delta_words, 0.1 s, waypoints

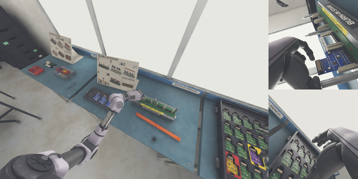R 610 494 53, 34 93 15, 41 -28 87, 96, tips 15 -12 123, 26 105 124, 5 106 125, -16 106 122, -40 102 103. L 47 604 424, 43 36 83, -90 12 41, 25, tips 16 -19 109, 23 -72 111, 5 -45 63, -12 -43 56, -28 -40 50. Base. Camera 744, 0 80 60, 100 0 0

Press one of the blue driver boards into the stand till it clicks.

R right 0 L left 14 up 9 away 5 tipaway 12 ccw 10 close 3t499497500i500499499m500501509r500502507l501502506 B500500500
